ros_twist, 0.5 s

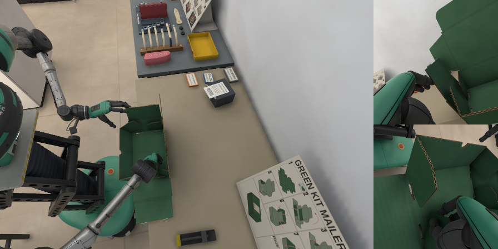R 464 -113 833, 46 -14 -88, -41 84 -35, 15, tips 26 59 112, 19 69 125, -2 109 124, -13 81 122, -28 76 109. L 327 155 887, 62 -9 -78, -78 -22 -59, 96, tips 15 12 123, 21 -107 124, 4 -106 125, -12 -107 122, -28 -105 102. Base. Camera 515 -366 1645, 12 49 -86, 98 -20 2

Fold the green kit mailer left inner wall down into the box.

right_twist: {linear: {x: 0.000, y: 0.000, z: 0.000}, angular: {x: 0.00, y: 0.00, z: 0.00}}
right_gripper: {position: 0.001}
right_thumb: {thumb_x: 0.000, thumb_y: 0.000, thumb_z: 0.000}
right_index: {index_x: 0.000, index_y: 0.000, index_z: 0.000}
right_middle: {middle_x: 0.000, middle_y: 0.000, middle_z: 0.000}
right_ring: {ring_x: 0.000, ring_y: 0.000, ring_z: 0.000}
right_little: {little_x: 0.000, little_y: 0.000, little_z: 0.000}
left_twist: {linear: {x: 0.048, y: -0.073, z: 0.016}, angular: {x: -0.03, y: 0.05, z: 0.40}}
left_gripper: {position: 0.096}
left_thumb: {thumb_x: 0.000, thumb_y: 0.000, thumb_z: 0.000}
left_index: {index_x: 0.000, index_y: 0.000, index_z: 0.000}
left_middle: {middle_x: 0.000, middle_y: 0.000, middle_z: 0.000}
left_ring: {ring_x: 0.000, ring_y: 0.000, ring_z: 0.000}
left_little: {little_x: 0.000, little_y: 0.000, little_z: 0.000}
cmd_vel: {linear: {x: 0.000, y: 0.000}, angular: {z: 0.000}}
